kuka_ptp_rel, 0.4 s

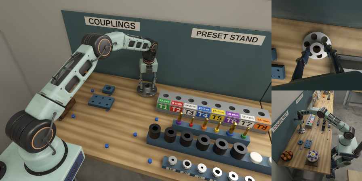R joints 15 62 -12 56 16 61 -50, 665 -226 53, 7 3 -100, 37 -93 0, 60. Torso joints 405. Base. Camera -225 -414 797, 72 21 -66, 28 -96 -1

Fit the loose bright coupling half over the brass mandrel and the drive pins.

PTP_REL {A1 -0.16, A2 -0.38, A3 0.00, A4 0.30, A5 -0.02, A6 0.09, A7 0.13}
GRIP(43.2)
